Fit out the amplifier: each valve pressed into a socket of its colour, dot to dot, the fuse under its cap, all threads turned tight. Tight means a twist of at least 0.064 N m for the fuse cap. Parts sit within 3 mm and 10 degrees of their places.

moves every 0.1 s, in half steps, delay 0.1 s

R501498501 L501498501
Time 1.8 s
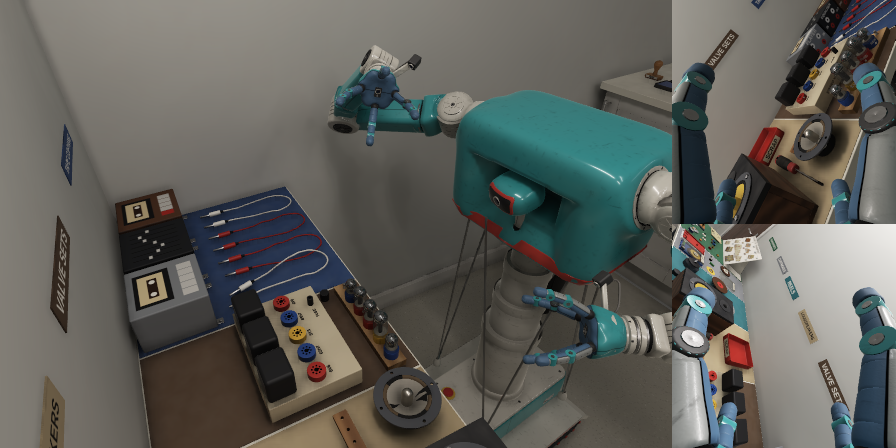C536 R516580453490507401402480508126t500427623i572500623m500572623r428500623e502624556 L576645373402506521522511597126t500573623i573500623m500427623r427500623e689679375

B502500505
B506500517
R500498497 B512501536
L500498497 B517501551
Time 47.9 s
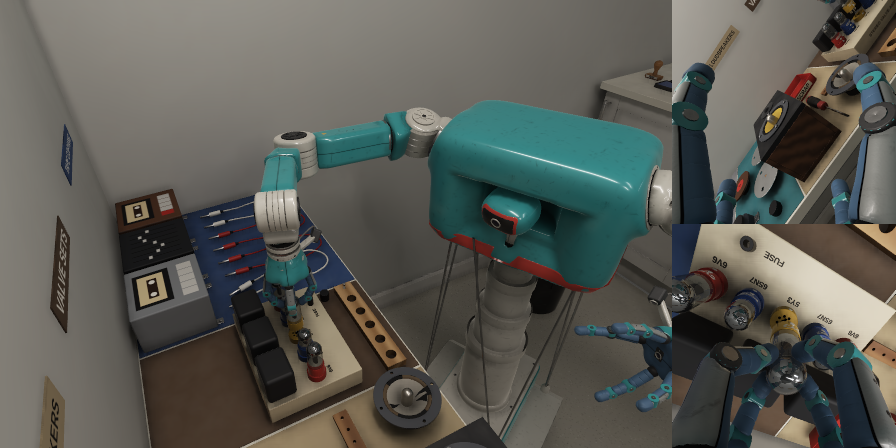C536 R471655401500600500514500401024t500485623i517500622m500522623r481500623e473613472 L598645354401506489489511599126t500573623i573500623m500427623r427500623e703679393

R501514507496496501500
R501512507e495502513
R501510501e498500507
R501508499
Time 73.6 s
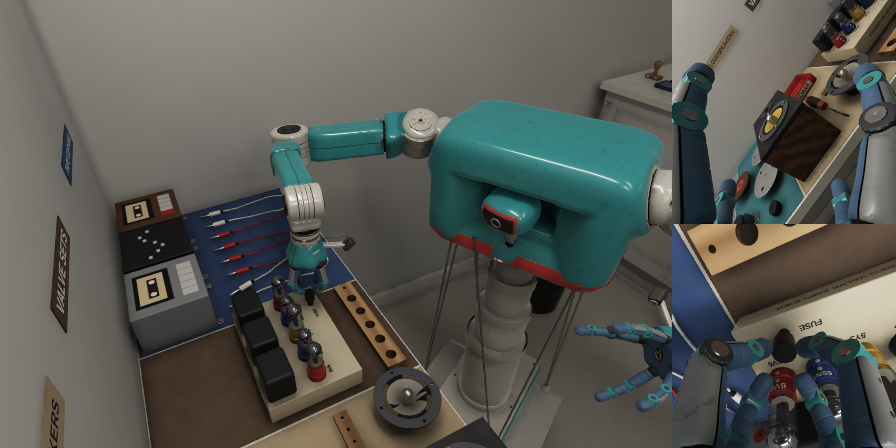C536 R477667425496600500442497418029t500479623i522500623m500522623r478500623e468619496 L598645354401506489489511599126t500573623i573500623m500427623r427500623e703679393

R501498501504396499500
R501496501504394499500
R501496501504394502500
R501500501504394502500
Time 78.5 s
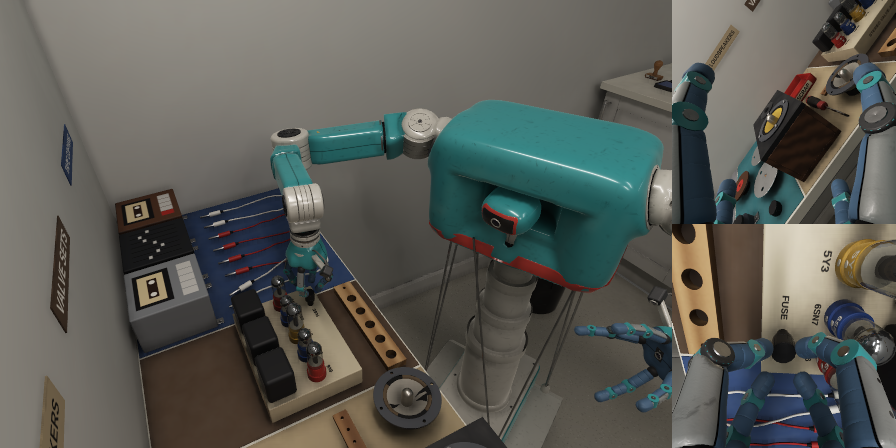C536 R477667425496600500401496517028t500479623i521500623m500521623r479500623e468621496 L598645354401506489489511599126t500573623i573500623m500427623r427500623e703679393

R501498501504396502500r499500500
R500498500503394500500
R500498500503394500500
R501498501504396502500
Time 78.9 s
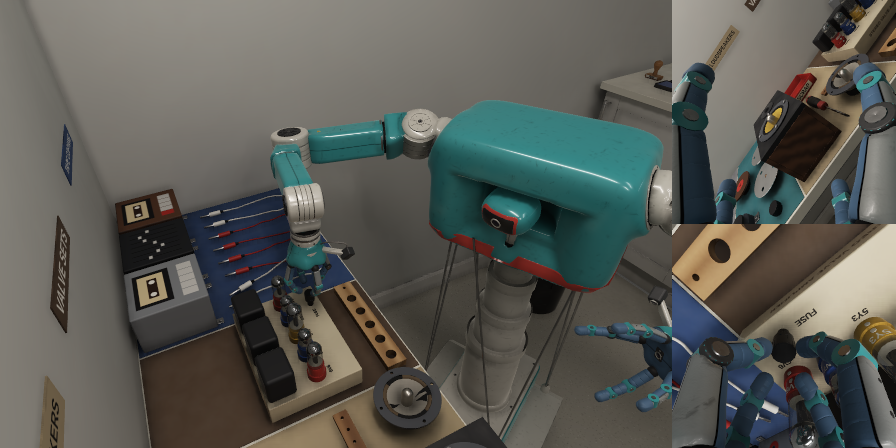C536 R477667425496600499425496433030t500478623i522500623m500522623r478500623e468621496 L598645354401506489489511599126t500573623i573500623m500427623r427500623e703679392

R501498501506394500500
R500498500506396500500
R500498500503396500500e500494500
R501496501503396500500
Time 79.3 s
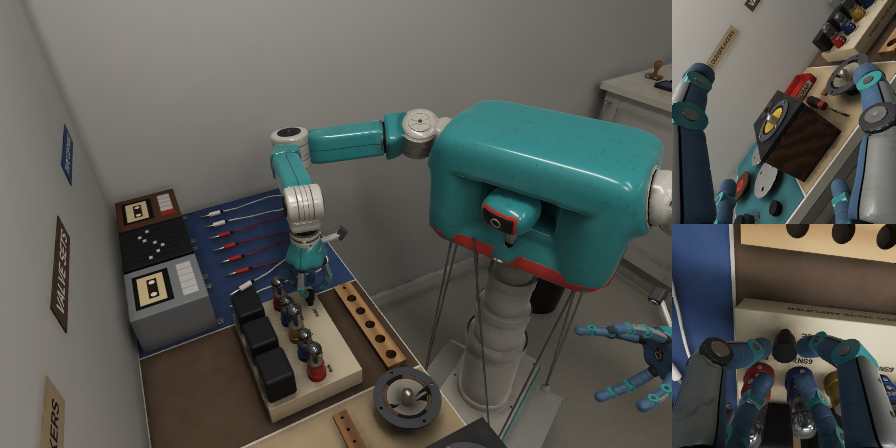C536 R477667425496600500486499401030t500478623i522500623m500522623r478500623e468621496 L598645354401506489489511599126t500573623i573500623m500427623r427500623e703679393

R501496501503394500500
R501500501504394502500
R500516500504394502500
R500530500503404500500
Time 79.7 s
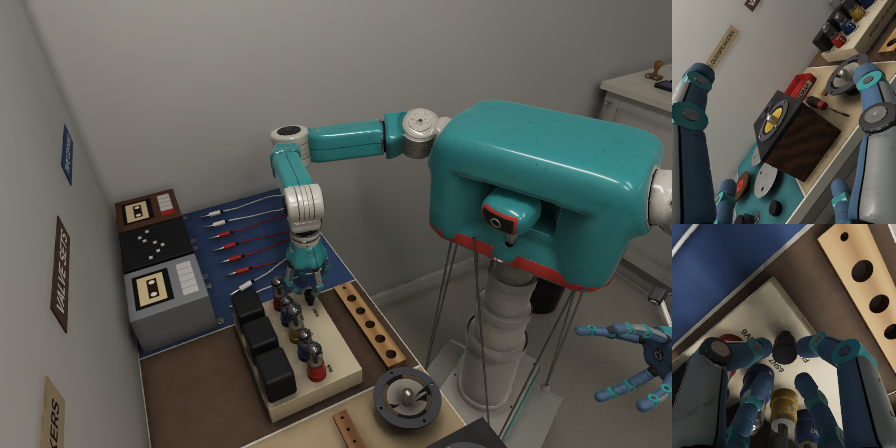C536 R477668425496600500561503421030t500478623i522500623m500522623r478500623e468620496 L598645354401506489489511599126t500573623i573500623m500427623r427500623e703679393

R501524501503440500500
hold
R501498501500496500500
hold
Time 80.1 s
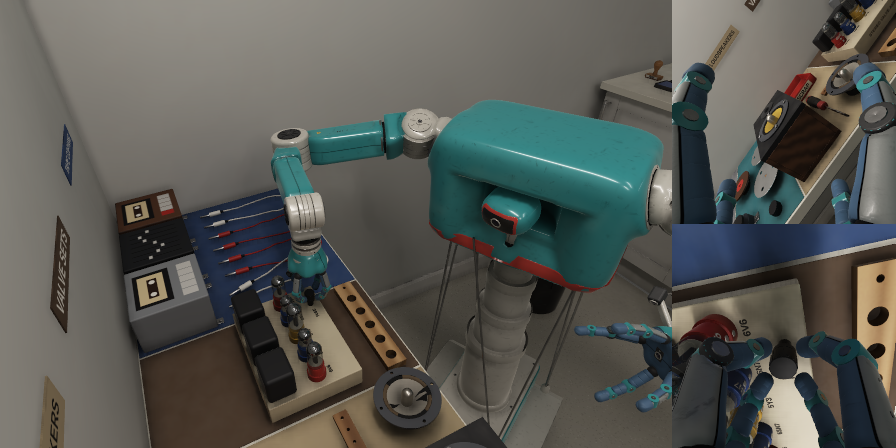C536 R477672425496600500586504448030t500478623i522500623m500522623r478500623e468622496 L598645354401506489489511599126t500573623i573500623m500427623r427500623e703679393

hold
R500500500t500504500i496500500m500496500r505500500
R500502500i495500500m500495500
Rt500504500i495500500r505500500
R501498501500502500500t500504500i495500500m500495500r506500500
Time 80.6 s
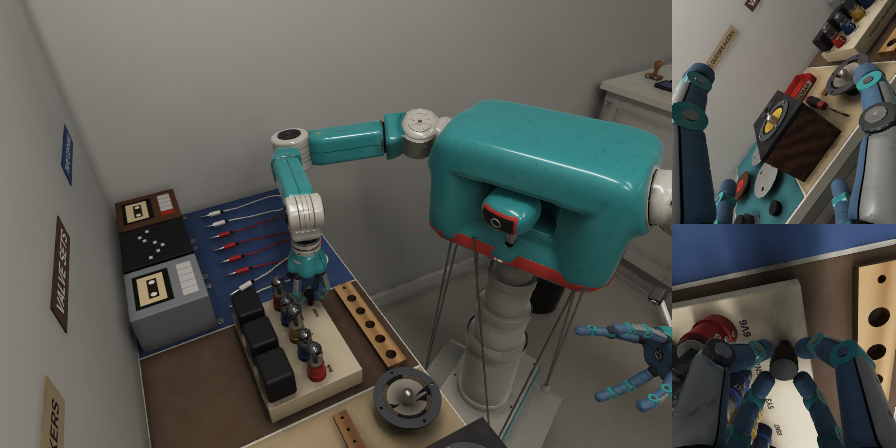C536 R477673425496600500586504449025t500481623i520500623m500520623r481500623e468622496 L598645354401506489489511599126t500573623i573500623m500427623r427500623e703679393

R501498501500512500500t500504500i495500500m500495500r506500500
R501498501499528501500t500504500i494500500m500495500r501500500
R501498501497560500500t500501499i498500499m500498499r503500498e500496497
R501498501496588498500t500505497i492500495m500491495r511500494
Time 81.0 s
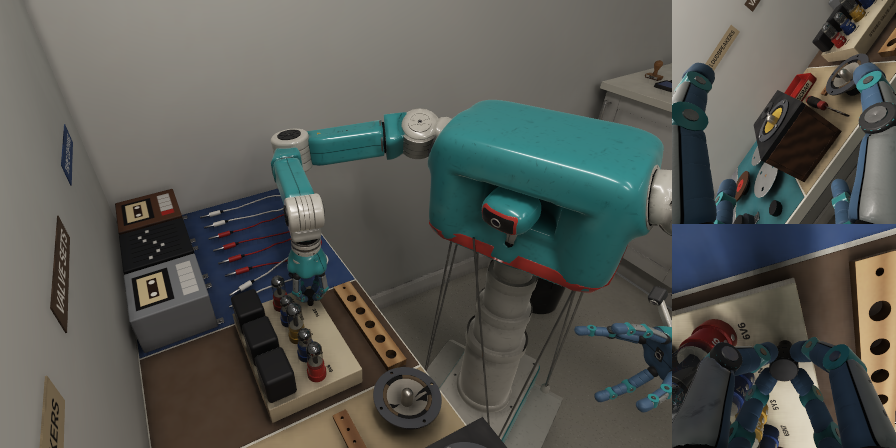C536 R477673425495600500580504440018t500484623i516500624m500516624r484500624e468623496 L598645354401506489489511599126t500573623i573500623m500427623r427500623e703679393

R500498500496600498500t500509495i487500492m500486492r517500491
R500498500497604500500i487500493m500487493r516500493
R501496501497604500500r515500493
R501496501496604501500r514500493
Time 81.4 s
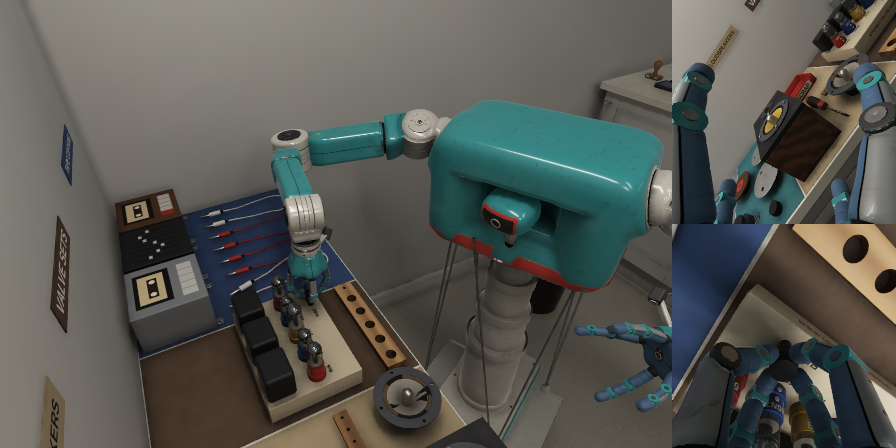C536 R477673425496600500520501402016t500485622i515500623m500515623r485500623e468623496 L598645354401506489489511599126t500573623i573500623m500427623r427500623e703679392

R501496501496604501500
R501496501496604498500
R501496501496604498500e500500503
R501496501494606500500
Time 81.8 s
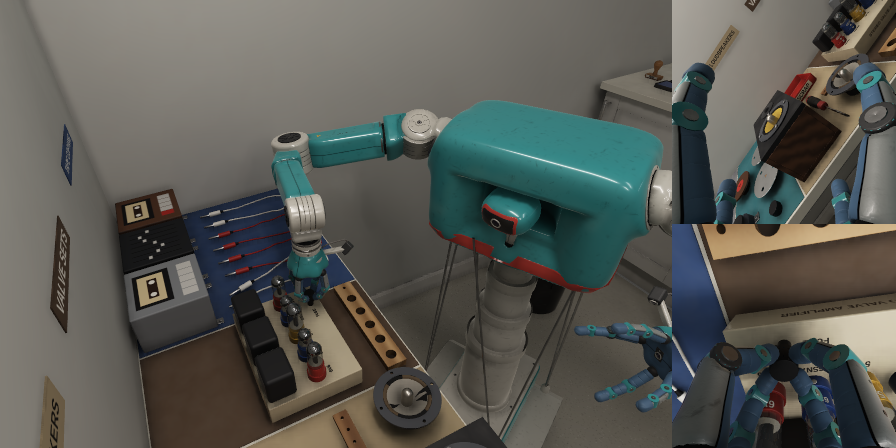C536 R477673425496600500444498417016t500485622i515500623m500515623r485500623e468625496 L598645354401506489489511599126t500573623i573500623m500427623r427500623e703679392

R501496501496606501500
R501496501497604500500
R501496501496604498500
R500496503494604500500
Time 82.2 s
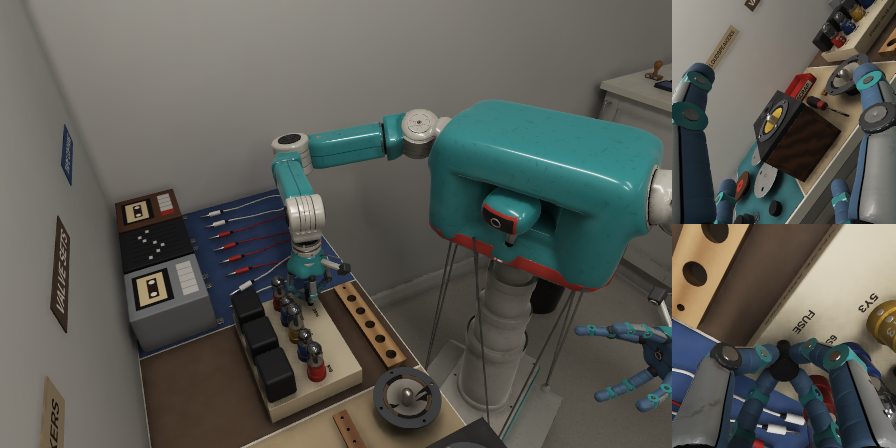C536 R477673425496600500400496492016t500485622i515500623m500515623r485500623e468626496 L598645354401506489489511599126t500573623i573500623m500427623r427500623e703679393

R500496503496604501500
R501496501497604500500i486500493m500486493r514500493e500500500
R501496501496604498500t500509496i484500492m500485492r516500492
R500496503496598501500t500511495i482500491m500483491r518500491
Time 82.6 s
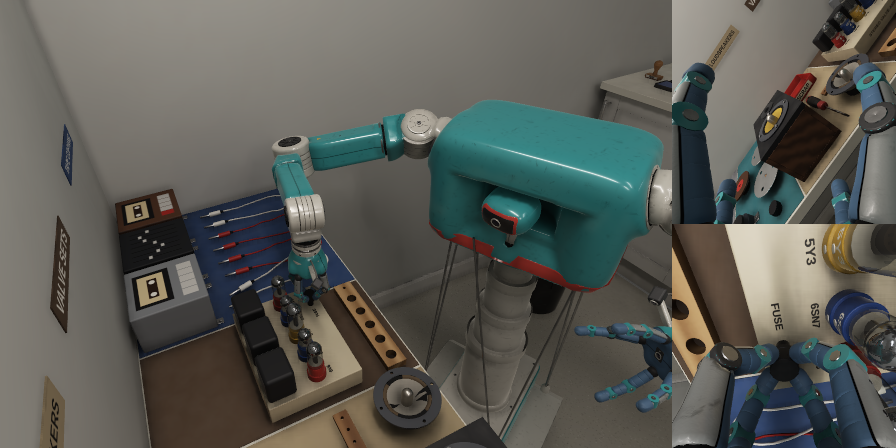C536 R477673425496600500424497565017t500485622i515500623m500515623r485500623e468627496 L598645354401506489489511599126t500573623i573500623m500427623r427500623e703679393

R500498500499560501500t500512494i481500489m500482490r519500490
R500496500500520500500m500483491r518500491
hold
hold
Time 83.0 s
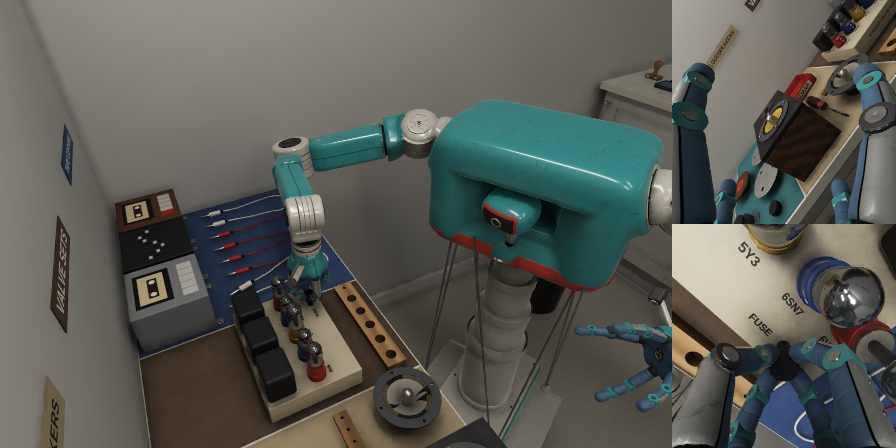C536 R477673425496600500452498588016t500485623i515500623m500515623r486500623e469628496 L598645354401506489489511599126t500573623i573500623m500427623r427500623e703679393

R501496501499502501500
Rt500509496i486500493m500487493r514500493
Rt500503499i495500498m500495498r505500498
R500494500t500499500i501500500m500501500r499500500
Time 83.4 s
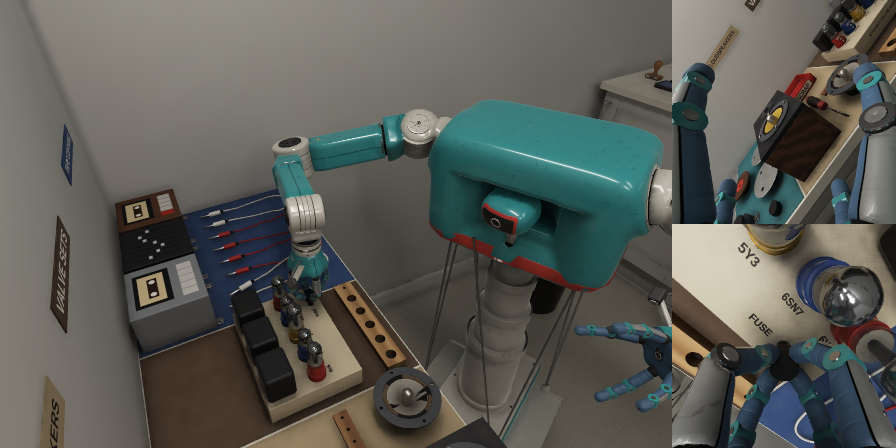C536 R477673425496600500452498588016t500485623i515500623m500515623r486500623e469628496 L598645354401506489489511599126t500573623i573500623m500427623r427500623e703679393

R499484501500496500500t500498500i502500500m500502500r498500500
R501472501500490500500t500497500i503500500m500503500r497500500
R501456501500482500500t500497499i504500499m500504499r497500499
R501444501500472500500t500496500i505500500m500505500r494500500
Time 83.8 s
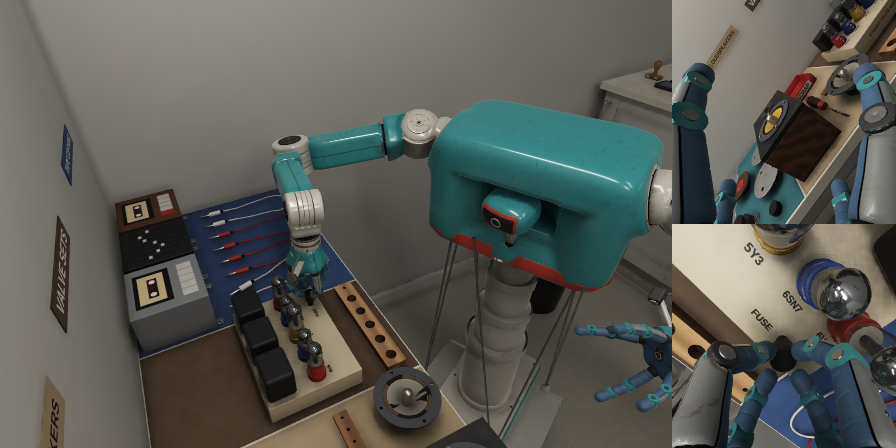C536 R477669425496600500448498585022t500482623i518500623m500517623r483500624e468626496 L598645354401506489489511599126t500573623i573500623m500427623r427500623e703679393

R500434500500460500500r495500500
R499434501500452500500
R500458503500468500500t500499500i501500500
R501486501500488500500
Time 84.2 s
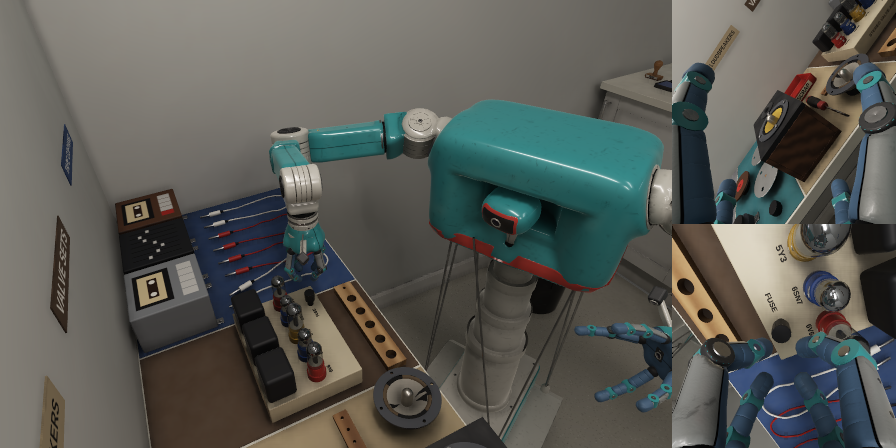C536 R477656425496600498424498565029t500478623i522500623m500522623r478500624e468619496 L598645354401506489489511599126t500573623i573500623m500427623r427500623e703679393

hold
hold
R511490500500484503500t500496500i504500500m500504500r496500500e498480504
R521482499497464506500t500487500i512500500m500513500r488500500e500468500
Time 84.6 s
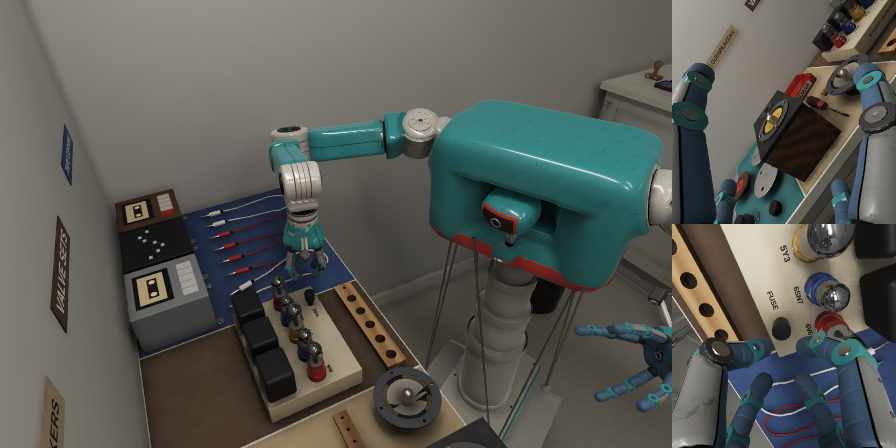C536 R477655425496600498422498563030t500478623i522500623m500522623r477500624e468619495 L598645354401506489489511599126t500573623i573500623m500427623r427500623e703679393

R531474498497442508500t500480500i520500500m500521500r480500500e500476500
R540468498496426510500t500480500i521500500m500521500r479500500
R545468498497418511500
R547466497497414514500r492500499
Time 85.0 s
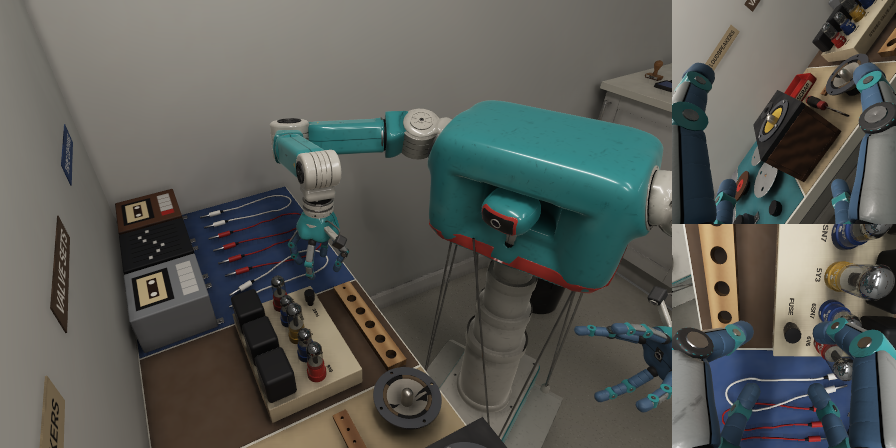C536 R484650424491599492402493520070t500457623i541500624m500541623r458500624e468614495 L598645354401506489489511599126t500573623i573500623m500427623r427500623e703679392

R548470495497412517500
R548474495498410518500t500499500
R547478497498412518500
R545480498497414520500
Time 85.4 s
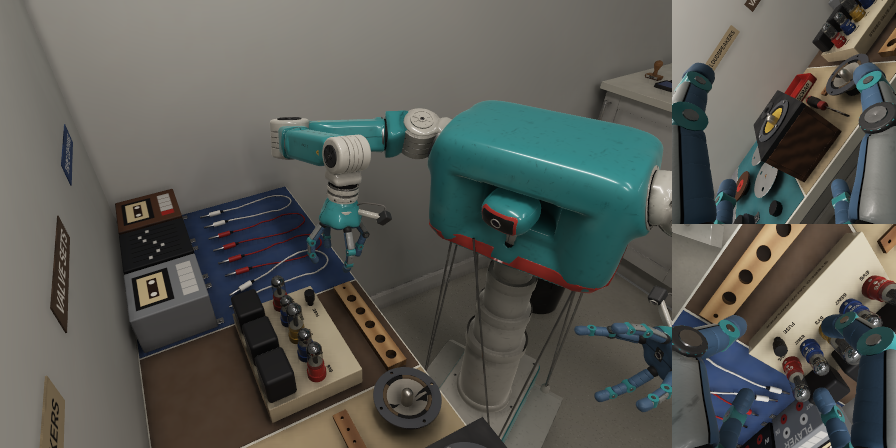C536 R495644422486598483413480455079t500454623i546500623m500546623r453500623e468612493 L598645354401506489489511599126t500573623i573500623m500427623r427500623e703679392

R542484498497420520500
R541486497498426518500
R531488498498442516500
R521492499500462511500
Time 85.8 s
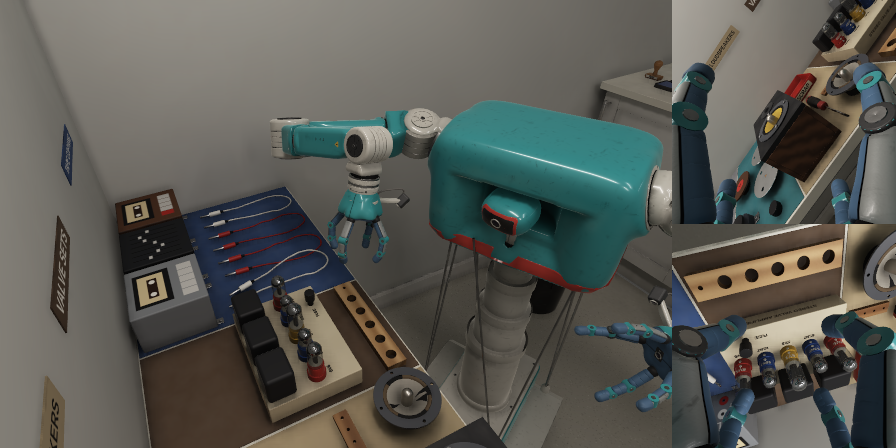C536 R504641421485595473456469416079t500454623i546500623m500546623r453500623e469611491 L598645354401506489489511599126t500573623i573500623m500427623r427500623e703679392

R511496500500482506500
hold
hold
hold
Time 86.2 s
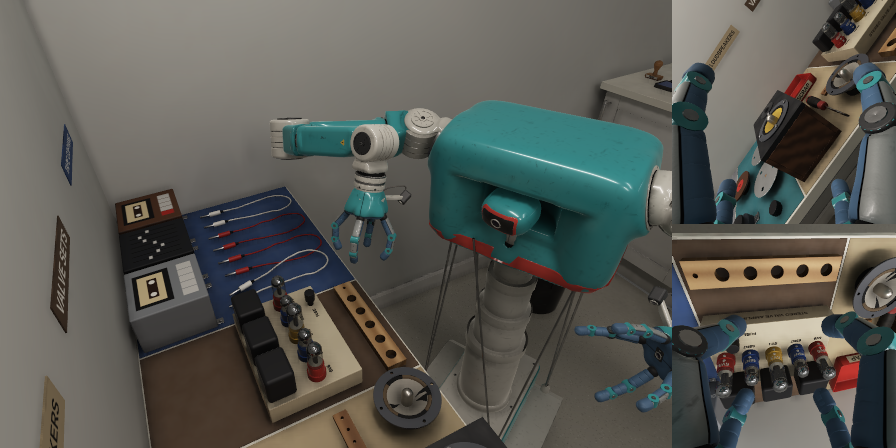C536 R506640421485594471468467411079t500454623i546500623m500546623r453500623e469610490 L598645354401506489489511599126t500573623i573500623m500427623r427500623e703679392

hold
hold
hold
hold
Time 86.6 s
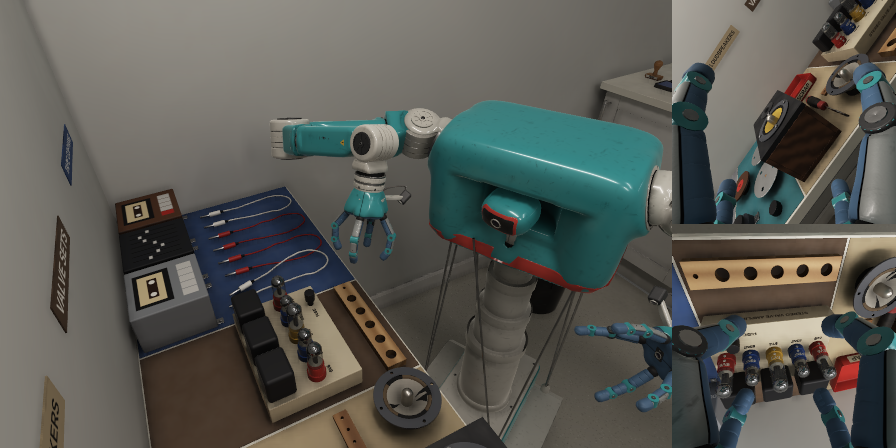C536 R506640421485595471468468411079t500454623i546500623m500546623r453500623e469610490 L598645354401506489489511599126t500573623i573500623m500427623r427500623e703679392

hold
hold
hold
hold
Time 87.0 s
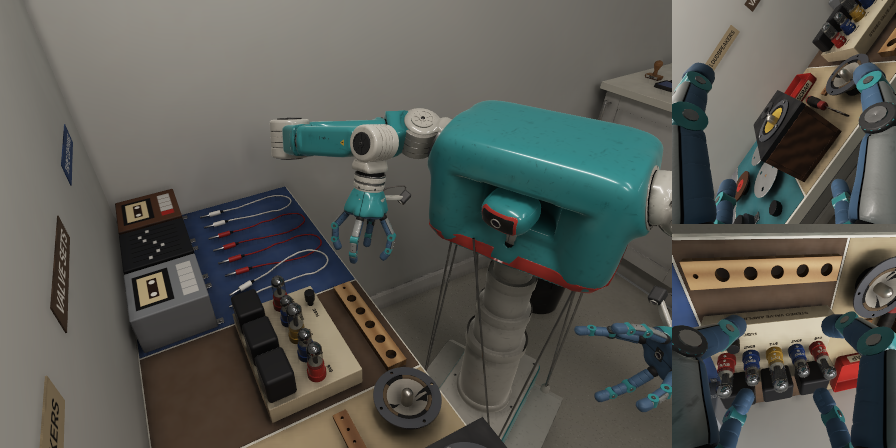C536 R506641421485595471468468411079t500454623i546500623m500546623r453500623e469610490 L598645354401506489489511599126t500573623i573500623m500427623r427500623e703679392

done
